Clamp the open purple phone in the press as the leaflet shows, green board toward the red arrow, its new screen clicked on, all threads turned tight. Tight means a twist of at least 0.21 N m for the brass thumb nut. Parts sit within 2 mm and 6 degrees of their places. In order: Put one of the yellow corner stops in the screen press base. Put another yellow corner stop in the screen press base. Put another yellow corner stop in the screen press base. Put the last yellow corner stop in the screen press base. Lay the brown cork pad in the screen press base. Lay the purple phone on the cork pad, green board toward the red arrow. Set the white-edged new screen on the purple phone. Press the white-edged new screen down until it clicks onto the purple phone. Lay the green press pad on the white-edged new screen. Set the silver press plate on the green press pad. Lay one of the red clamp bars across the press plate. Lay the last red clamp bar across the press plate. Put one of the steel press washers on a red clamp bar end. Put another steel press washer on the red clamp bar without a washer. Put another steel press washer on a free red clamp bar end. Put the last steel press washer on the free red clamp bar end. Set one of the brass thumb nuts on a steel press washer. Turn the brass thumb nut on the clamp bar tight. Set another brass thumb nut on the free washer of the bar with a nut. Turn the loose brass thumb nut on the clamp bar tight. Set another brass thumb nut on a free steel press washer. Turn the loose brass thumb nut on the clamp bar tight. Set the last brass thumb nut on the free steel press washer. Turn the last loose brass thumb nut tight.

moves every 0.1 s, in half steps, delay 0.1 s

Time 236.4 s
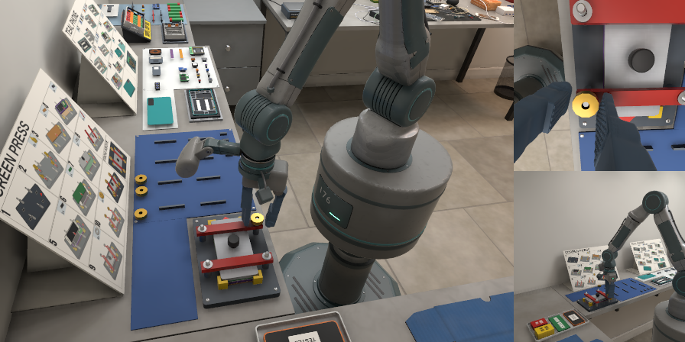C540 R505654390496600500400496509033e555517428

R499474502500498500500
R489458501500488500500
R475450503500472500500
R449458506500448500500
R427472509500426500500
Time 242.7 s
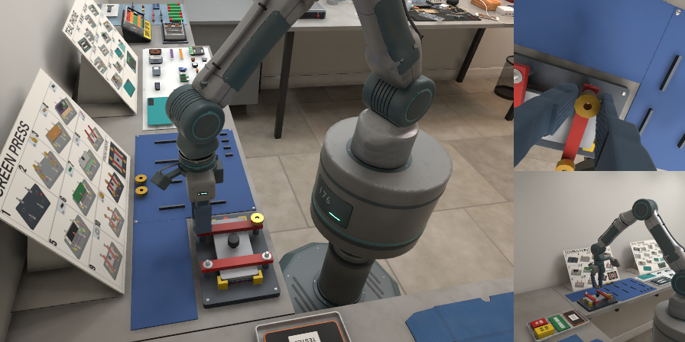C540 R479650386500600505476496597026e541526424

R503498502
R503502502
R503504502
R503506502
R503508500
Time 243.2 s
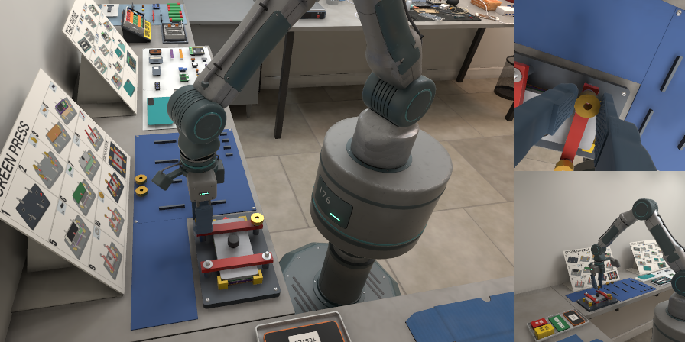C540 R480650386499600504475496597026e541525424

R503508500
R502506501
hold
hold
R506500502500550500492
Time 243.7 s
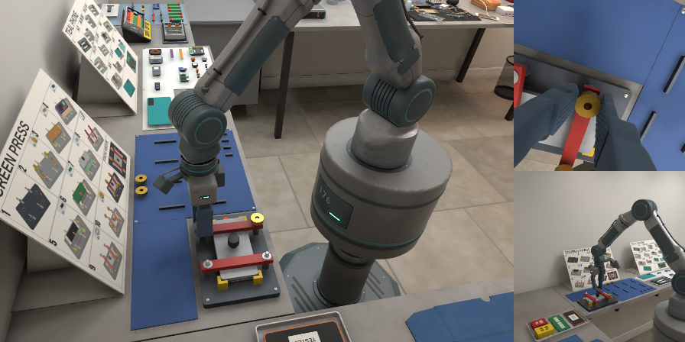C540 R480652386499600504475496597025e541526424

R513500503500600500500
R516500500501624498500
R515500497500624497500
R513500493498626499500
R512500491500626497500
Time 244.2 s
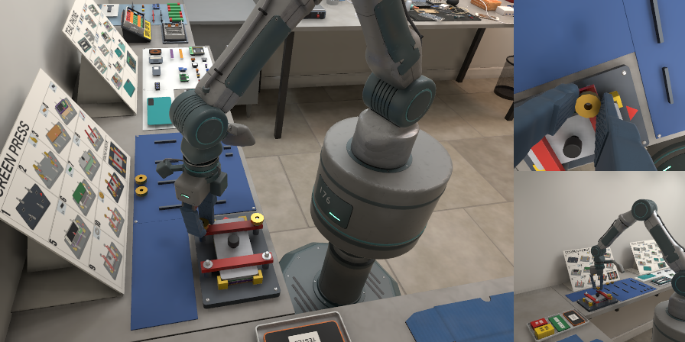C540 R482652385502600504549496587025e541526423

R509500489500626497500
R506500489498626499500
R504500488498626499500
R500500487497624498500
R496500489498624499500
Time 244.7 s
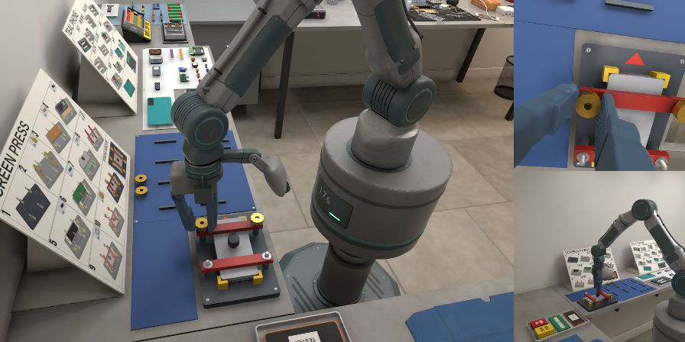C540 R484652382504600499600496494025e541526423

R495500491498626499500
R492500491498626499500
R489500494497626500500
R490500497497626500500
R487500500497626500500
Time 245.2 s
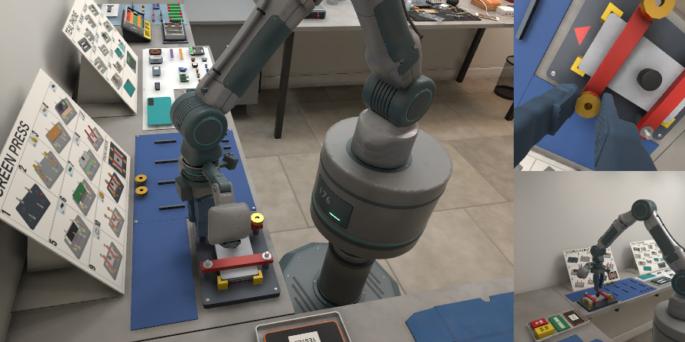C540 R482653379501600496539496408025e541526423

R488500503497624500500
R488500506497624500500
R490500510500626500500
R491500511500626500500
R494500513500626500500
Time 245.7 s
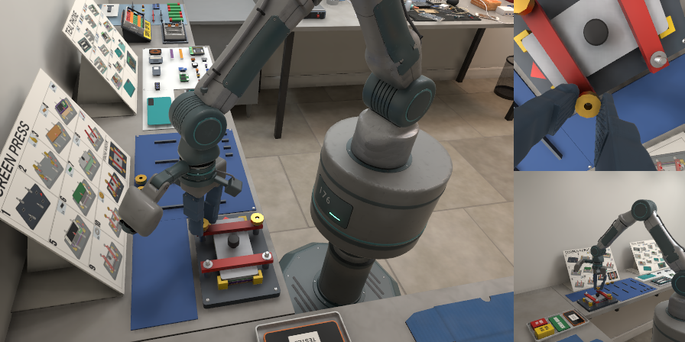C540 R478653380497600497434495425025e540526423

R496500515500626500500
R500500516500624500500
R502500514500616500500
R503500510500576500500
R502500504500532500500
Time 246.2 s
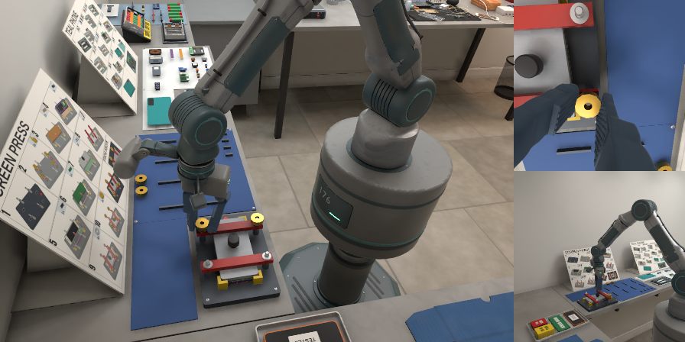C540 R477653383495600501403495523025e540526423

hold
hold
R502500501500498500510
R502500501500500500508
hold
hold
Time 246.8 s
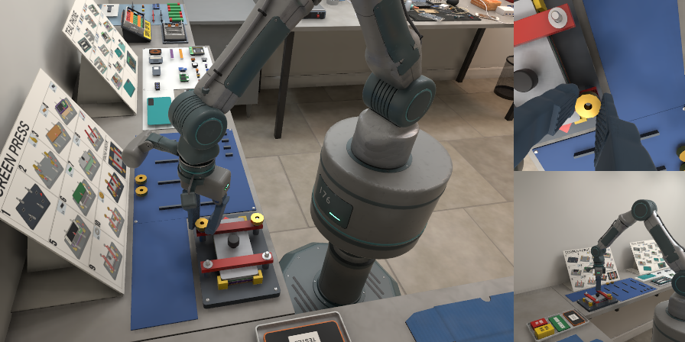C540 R478653384496600502407495537025e540526423

hold
hold
hold
R502498501
R502496501500494500500
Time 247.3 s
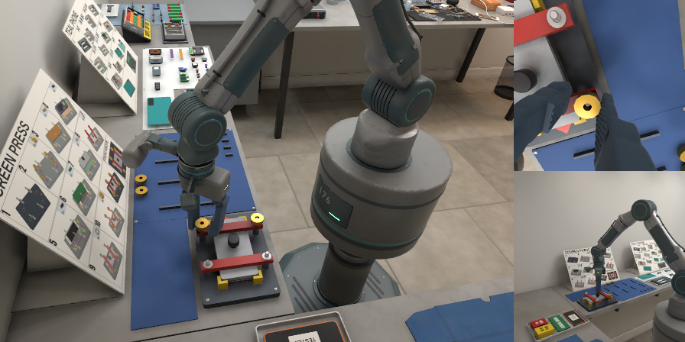C540 R477653384496600502407495537033e540527423

R498496499500474500500
R494494495500448500500
R495496491500418500500
R500498487500394500500
R505498484499382502500
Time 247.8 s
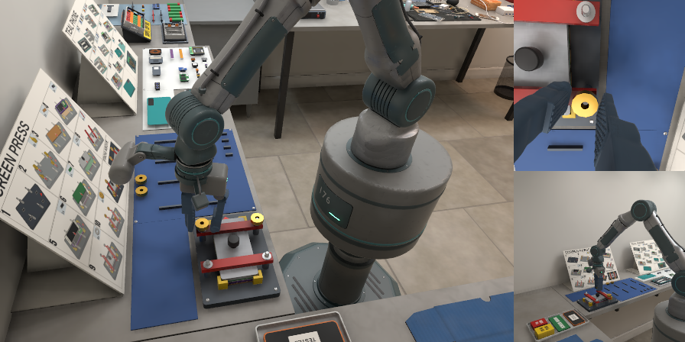C540 R476653382496600500400496494033e540527423

R510496485499380502500
R511496489499380502500
R513498490500382500500
R515498494498382499500
R517498495498380499500
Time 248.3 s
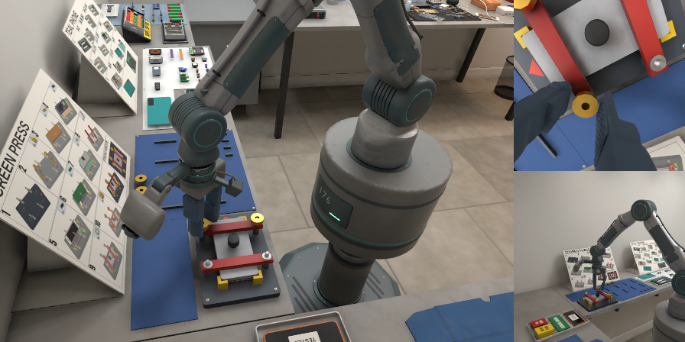C540 R479653379497600496457496410033e540527423

R517498501500380500500
R518498504500382500500
R518498506500382500500
R515496510500380500500
R513496513500380500500
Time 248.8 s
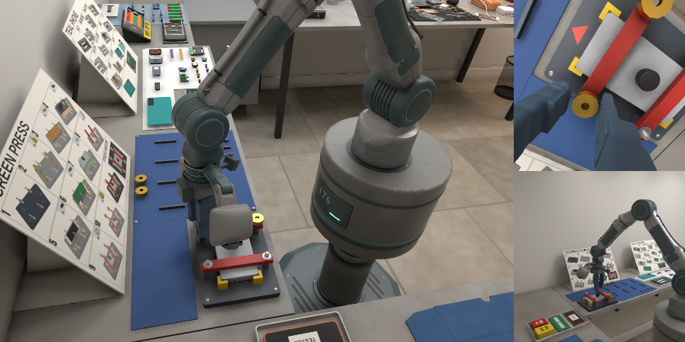C540 R483653379502600496558496419033e541526423

R510498516500382500500
R508498516500382500500
R505498517500380500500
R501498518500380500500
R498498519500382500500
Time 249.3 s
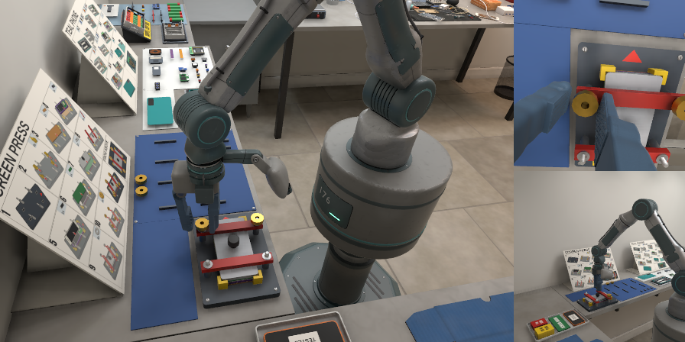C540 R485653383504600499599496512033e542526424

R495498516502382501500
R492498514502384501500
R491498508502402501500
R492498504500428500484
R496498499500460500500
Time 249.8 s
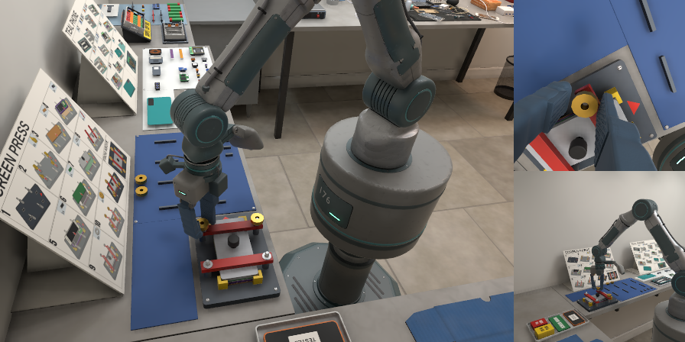C540 R482653386503600503547496588033e541526424

hold
hold
R503498502499508502500
R507498501499548502500
R511498496500590500500
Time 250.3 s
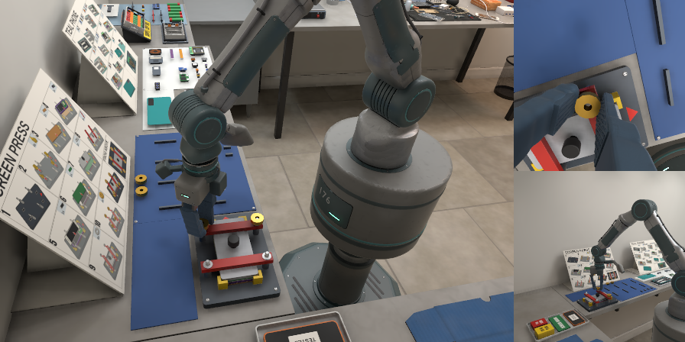C540 R482653385502600503540496591025e541526424

R511498493500614500500
R510498490500618500500
R507498491500618497500
R504498488498616499500
R501498488498616499500
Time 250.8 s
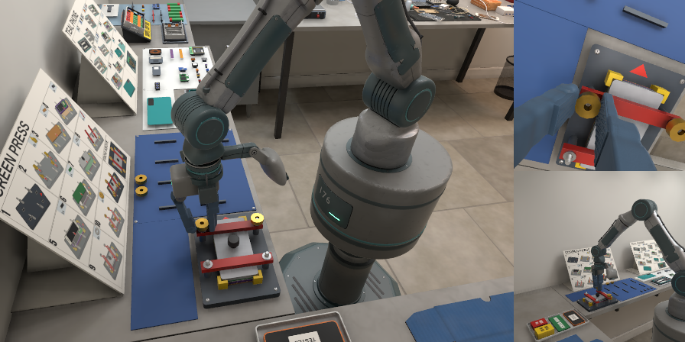C540 R484653383504600500599496515025e541526423

R499498489498618499500
R496498489498618499500
R495498491498616499500
R491498493498616499500
R489498494498616499500
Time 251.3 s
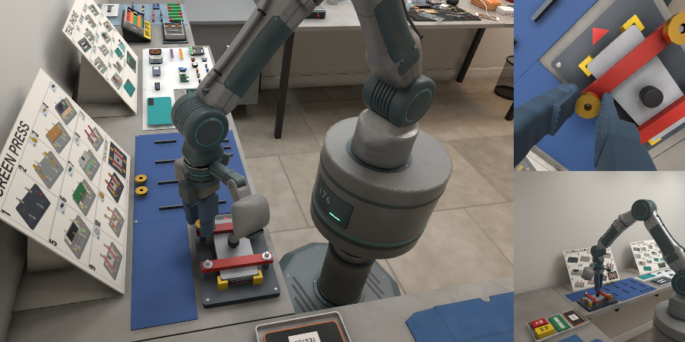C540 R483653380502600497563496423025e541526423

R490498497497616500500
R487498500497616500500
R488498503499618502500
R488498506499618502500
R489498507500616500500
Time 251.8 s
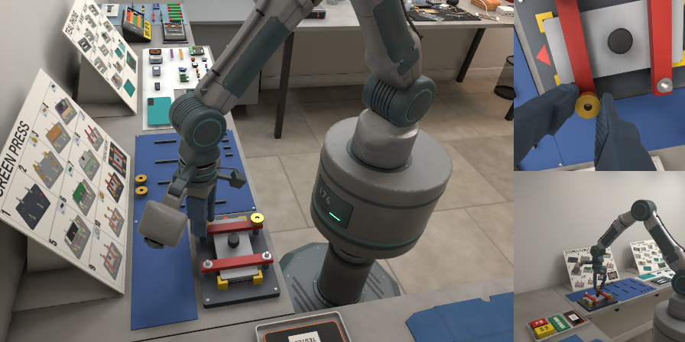C540 R479653379499600496465496407025e540527423

R491498511500616500500
R493498512500616500500
R496498515500616500500
R499498514500616500500
R500498516500616500500
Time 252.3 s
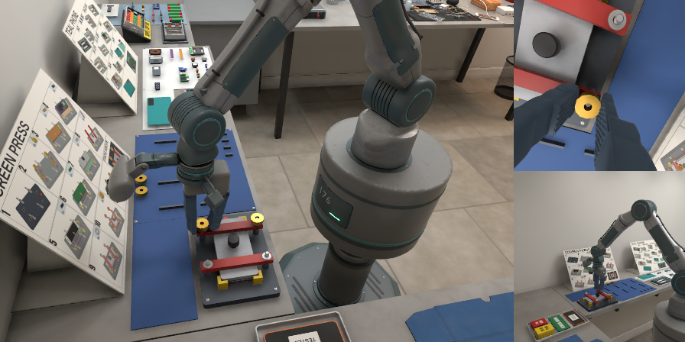C540 R477653382496600499402496483025e540527423

R503498515501616498500
R507498513501610498500
R505498509501572498500
hold
hold
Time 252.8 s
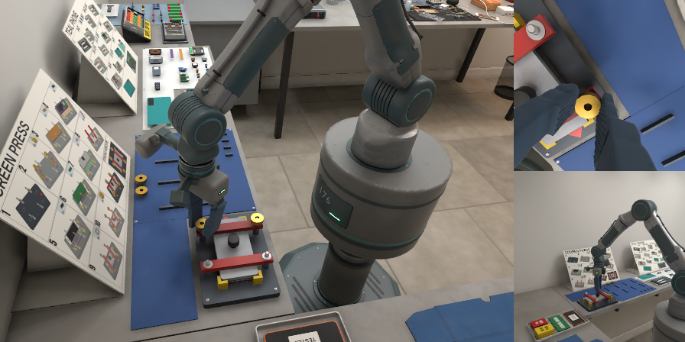C540 R478653384497600502421496562025e540526423

R500498503500500500500
hold
hold
R500498503500498500510
R500498503500498500508
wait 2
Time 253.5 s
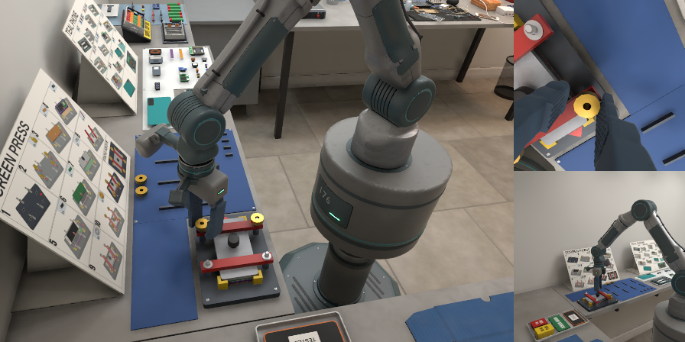C540 R478653385497600502421496562034e540527423

R503496500500496500500
R498496499500476500500
R494496498499448502500
R493498492499418502500
R497498488499396502500
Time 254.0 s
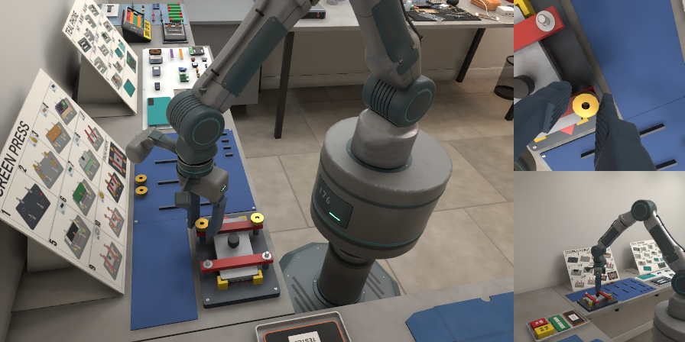C540 R477653384496600501409496541033e540527423

R500498484500384500500
R502498484500382500500
R507498485499382502500
R510498487499382502500
R513496490499382502500
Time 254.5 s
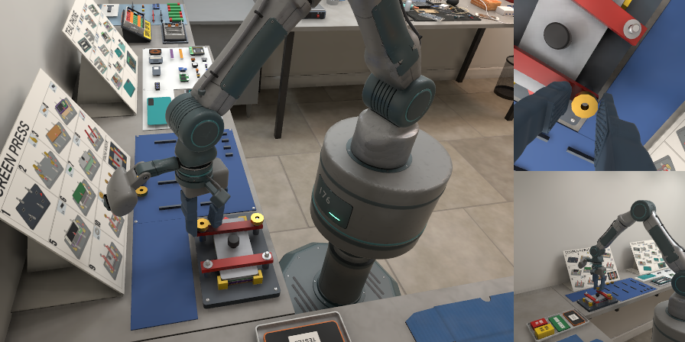C540 R477653380497600498418496443033e540527423

R513496493499382502500
R517498495499384502500
R517498498500384500500
R517498501500382500500
R516496505500382500500
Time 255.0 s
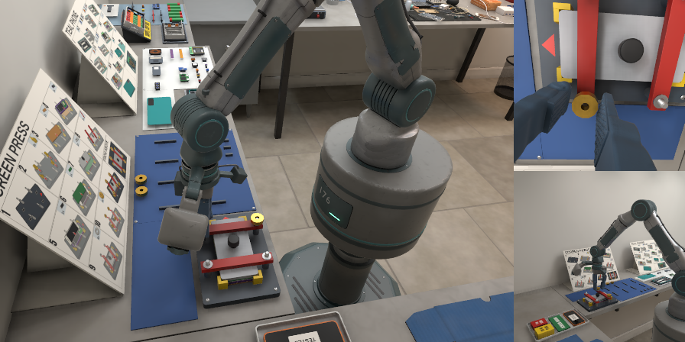C540 R481653378499600496509496400033e541526423

R518498509500382500500
R514498511500382500500
R512498514500382500500
R509498515500384500500
R506498518501384498500
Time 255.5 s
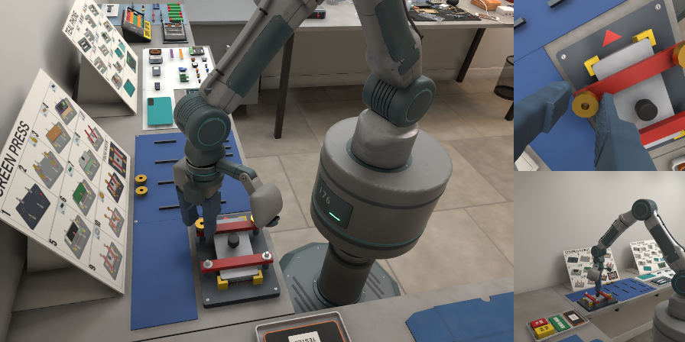C540 R484653381503600497591496459033e541526423

R504498518503382500500
R499498517502382501500
R498498516500382500500
R493498515500382500500
R490498513500382500500
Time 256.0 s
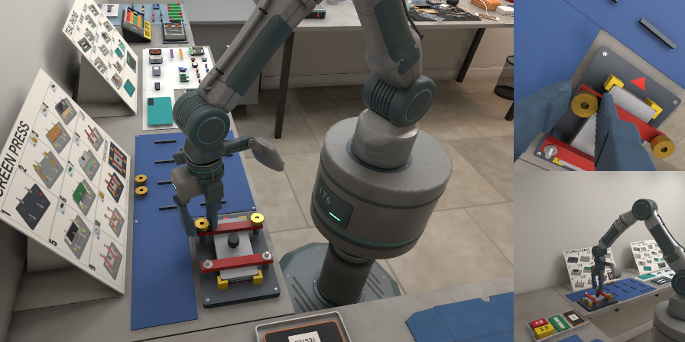C540 R484653385504600501581496558033e541526424

R487496510500382503500
R487496507500386503500
R489498504500404503500
R491498498500428500484
R495498496500460500500
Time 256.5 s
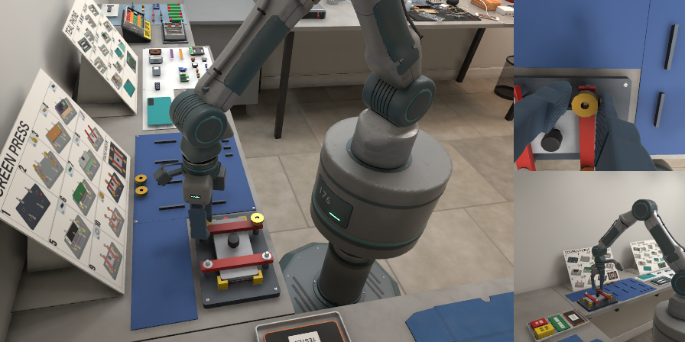C540 R481653387501600504499496600033e541526424

hold
hold
R505498504499510502500
R509498502500550500500
R514498501500596500500
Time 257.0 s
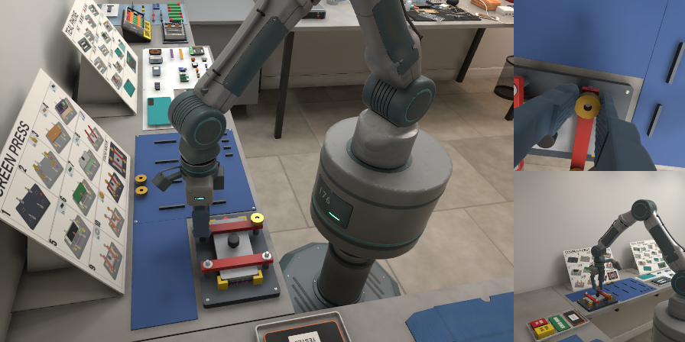C540 R480653386500600504493496600025e540526423

R517498498500622500500
R517498495500626497500
R513498493500624497500
R511498489500624497500
R507498488498624499500
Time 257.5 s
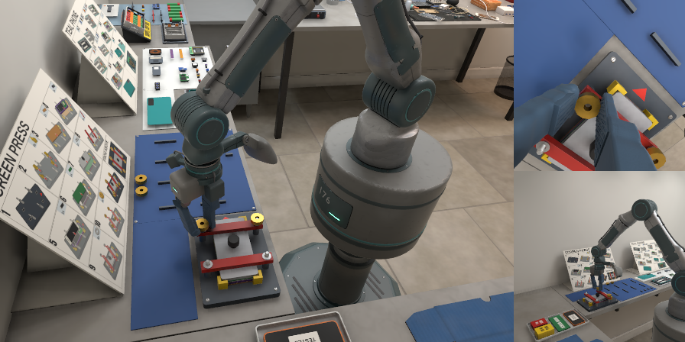C540 R483653384503600502584496555025e541526423

R506498487498626499500
R501498486498624499500
R498498486498624499500
R494498488497624498500
R493498489498624499500
